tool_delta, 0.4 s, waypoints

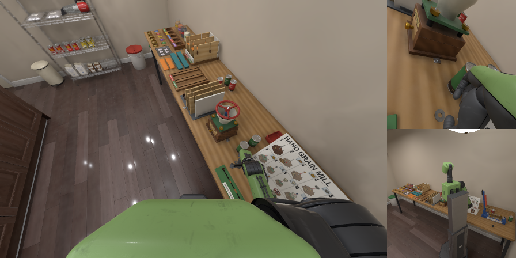R 272 759 252, 0 100 0, 29 0 96, 20, tips 17 22 106, 17 71 108, 6 43 74, -10 40 66. Base. Head 0 58. Camera 803, 0 85 53, 100 0 0

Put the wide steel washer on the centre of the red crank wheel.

R498503548500500498501t500500500i500500500m500500500r500500500 B500500500
